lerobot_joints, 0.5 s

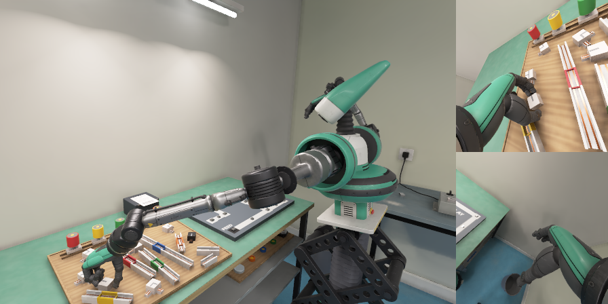R joints 131 88 -63 111 -81 112 -156, 328 -399 1266, 0 0 -100, 100 0 0, 96, tips 15 -12 123, 21 106 124, 4 106 125, -13 107 122, -28 104 102. L joints 61 87 -77 47 120 -37 -24, 394 786 850, 0 1 -100, -88 -48 -1, 40, tips 15 -20 124, 24 -74 125, 7 -74 125, -10 -40 66, -22 -39 59. Torso joints 239. Base. Camera -229 1015 1351, 64 -74 -21, -75 -66 3
{"right_j1.pos": 131.2, "right_j2.pos": 88.3, "right_j3.pos": -63.5, "right_j4.pos": 110.7, "right_j5.pos": -81.1, "right_j6.pos": 111.7, "right_j7.pos": -155.8, "right_grip.pos": 100, "right_thumb_x.pos": 14.9, "right_thumb_y.pos": -12.0, "right_thumb_z.pos": 123.1, "right_index_x.pos": 21.1, "right_index_y.pos": 105.6, "right_index_z.pos": 124.2, "right_middle_x.pos": 3.9, "right_middle_y.pos": 106.3, "right_middle_z.pos": 125.3, "right_ring_x.pos": -12.5, "right_ring_y.pos": 106.7, "right_ring_z.pos": 121.6, "right_little_x.pos": -28.1, "right_little_y.pos": 104.4, "right_little_z.pos": 102.2, "left_j1.pos": 60.8, "left_j2.pos": 87.5, "left_j3.pos": -76.7, "left_j4.pos": 46.8, "left_j5.pos": 120.2, "left_j6.pos": -36.6, "left_j7.pos": -23.9, "left_grip.pos": 41, "left_thumb_x.pos": 15.0, "left_thumb_y.pos": -19.6, "left_thumb_z.pos": 124.2, "left_index_x.pos": 23.8, "left_index_y.pos": -74.2, "left_index_z.pos": 125.4, "left_middle_x.pos": 6.7, "left_middle_y.pos": -74.3, "left_middle_z.pos": 125.2, "left_ring_x.pos": -9.7, "left_ring_y.pos": -40.1, "left_ring_z.pos": 65.6, "left_little_x.pos": -21.7, "left_little_y.pos": -38.7, "left_little_z.pos": 59.3, "t1.pos": 239.2, "forward.pos": 0.0, "left.pos": 0.0, "turn_left.pos": 0.0}

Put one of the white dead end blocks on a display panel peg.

{"right_j1.pos": 131.2, "right_j2.pos": 88.3, "right_j3.pos": -63.4, "right_j4.pos": 110.7, "right_j5.pos": -81.1, "right_j6.pos": 111.7, "right_j7.pos": -155.8, "right_grip.pos": 100, "right_thumb_x.pos": 14.9, "right_thumb_y.pos": -12.0, "right_thumb_z.pos": 123.1, "right_index_x.pos": 21.1, "right_index_y.pos": 105.6, "right_index_z.pos": 124.3, "right_middle_x.pos": 3.9, "right_middle_y.pos": 106.3, "right_middle_z.pos": 125.3, "right_ring_x.pos": -12.6, "right_ring_y.pos": 106.7, "right_ring_z.pos": 121.6, "right_little_x.pos": -28.2, "right_little_y.pos": 104.3, "right_little_z.pos": 102.2, "left_j1.pos": 60.8, "left_j2.pos": 87.5, "left_j3.pos": -76.7, "left_j4.pos": 46.8, "left_j5.pos": 120.0, "left_j6.pos": -36.5, "left_j7.pos": -23.7, "left_grip.pos": 17, "left_thumb_x.pos": 16.0, "left_thumb_y.pos": -38.9, "left_thumb_z.pos": 120.3, "left_index_x.pos": 22.9, "left_index_y.pos": -62.0, "left_index_z.pos": 123.5, "left_middle_x.pos": 5.8, "left_middle_y.pos": -62.0, "left_middle_z.pos": 122.4, "left_ring_x.pos": -9.7, "left_ring_y.pos": -40.1, "left_ring_z.pos": 63.6, "left_little_x.pos": -20.6, "left_little_y.pos": -39.7, "left_little_z.pos": 57.3, "t1.pos": 239.2, "forward.pos": -0.1, "left.pos": 0.0, "turn_left.pos": 0.0}
